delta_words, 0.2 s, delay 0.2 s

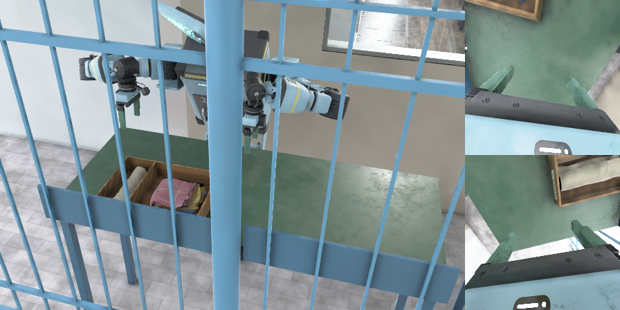R -393 975 1627, -3 99 -10, -27 -10 -96, 110. L 69 982 1474, -3 100 -9, 27 9 96, 108. Base. Camera 1170, 0 58 82, 100 0 0

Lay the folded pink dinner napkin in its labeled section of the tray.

R right 2 up 3 away 7 tipaway 0 L right 28 up 7 away 12 tipaway 0 B500500500
